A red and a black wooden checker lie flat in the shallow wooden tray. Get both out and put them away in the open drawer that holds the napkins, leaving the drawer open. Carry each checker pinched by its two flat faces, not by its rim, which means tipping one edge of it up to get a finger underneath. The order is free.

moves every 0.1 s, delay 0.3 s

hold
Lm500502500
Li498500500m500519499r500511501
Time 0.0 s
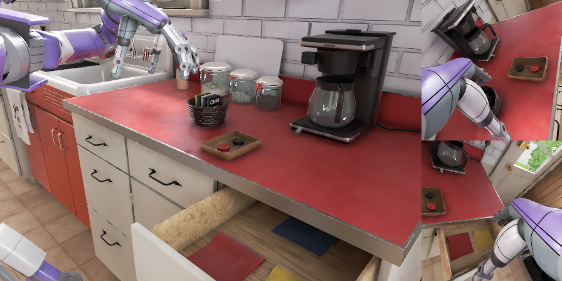C522 R474527392500600500600500502096t515488623i521606624m504606625r487607622e439497319 L474541477500600500400500498096t515512623i521394624m504394625r487393622e412528532

Li496500500m500544485r500542494
Li495500500m501555462r502563467
Lm502541456r503551448
Li498500500m502517469r503523456
hold
Lm500501494r500500492
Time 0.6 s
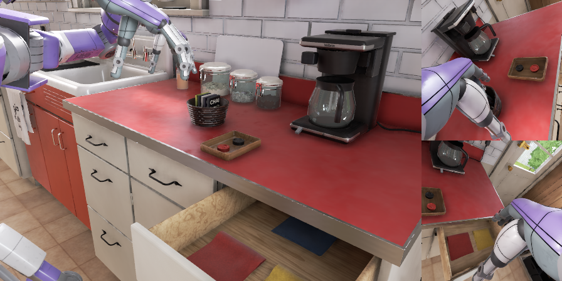C522 R474527392500600500600500502096t515488623i521606624m504606625r487607622e439497319 L474541477500600500400500498073t515512623i516395624m505452591r489457591e412528532

Li500501500m500500496r500499496
R499500497 L504503496500503499500t500494501i500506501m500500497
R499500493500501500500 L510508490499507498500t500489501i500511501
R497500486500502500500 L517514483498511496500t500488501i500514501
R496500478500502500500 L522518478498515494500t500487500i500514500
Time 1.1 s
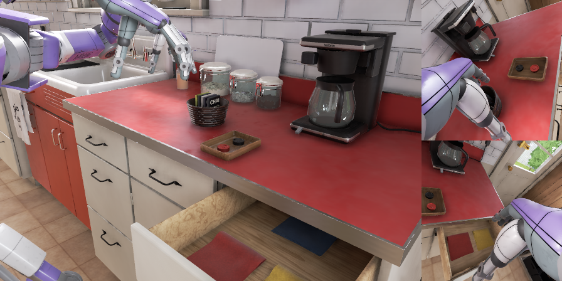C522 R474527392500600500600500502096t515488623i521606624m504606625r487607622e439497318 L474542476501600500400501500069t515511623i516397624m506456575r490460567e413528532

R494500469500503500500 L525520476497517494500t500487500i500513500
R493500462500504500500 L526521475497517494500t500487500i500513500
R492500457500504500500 L526521475497517493500t500487500i500507500
R491500455500504500500 L526522475497517493500i500505500
R491500455500505500500 L525523476497517493500t500498500i500504500
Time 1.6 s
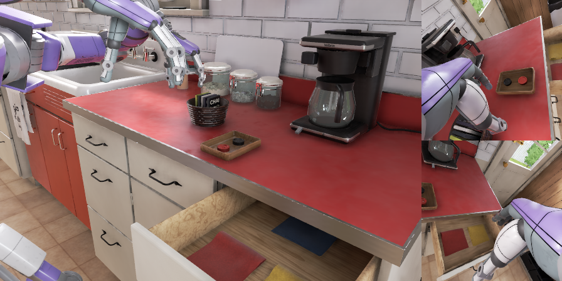C522 R471527379500600500600500497096t515488623i521606624m504606625r487607622e432501308 L486551465509599495404510526038t515490624i516419625m506456575r490459566e417535530

R491500457499505501500e467513477 L525525477497517493500t500498500
R493500462499504501500e469512480 L525527477497518493500t500497500i500504500m500500499r500500499
R494500467500503500500e474512486 L524530477497518493500t501482497i501517497m500500497r500500497
R496500475500503500500e481508491 L521528481498515494500t500496500i500504500m500500499r499500500
R497500484 L515524486498511496500t499503500i499495500m500500501r500500501
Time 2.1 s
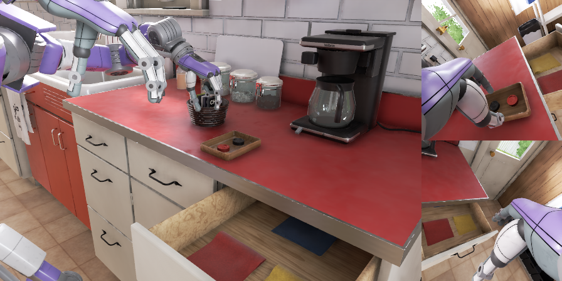C522 R467527354500600500599500488096t515488623i521606624m504606625r487607622e415509295 L501565451518597485421524556024t515481624i516427625m506456574r490459566e423544524

R498499492 L509514492499506497500t499509501i499490501
R499500497 L504505497
L501501500500501499500
hold
hold
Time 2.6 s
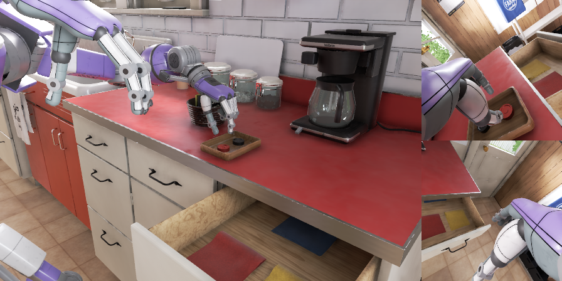C522 R466527348500600500599500486096t515488623i521606624m504606625r487607622e408512291 L507573445521596480431529566024t515481624i515426625m506456574r490459566e427550520

L499501499
L498507498
L497513498499500501500
L498515498
L500514499
L500512499
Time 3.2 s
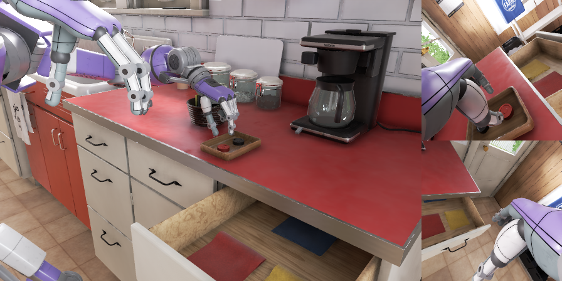C522 R466527348500600500599500486096t515488623i521606624m504606625r487607622e408512291 L507576445521596479431529567025t515481624i515426625m506456574r490459566e426552520

L500509500
L500505500
L500503500
hold
hold
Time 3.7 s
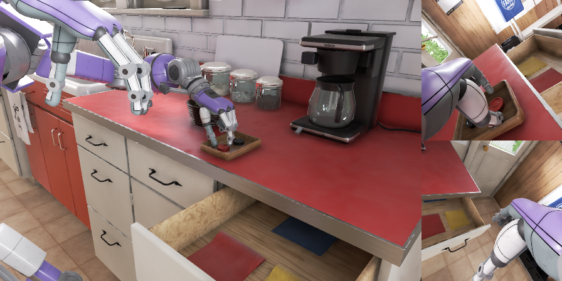C522 R465527348500600500599500486096t515488623i521606624m504606625r487607622e408512291 L506581444521596479431529566024t515480624i515426625m506456574r490459566e425554519

L501500499e502496500
L503498498
L507497495500500500500t501500501
L509498491501500500500
L510500489
L511501489502500501500
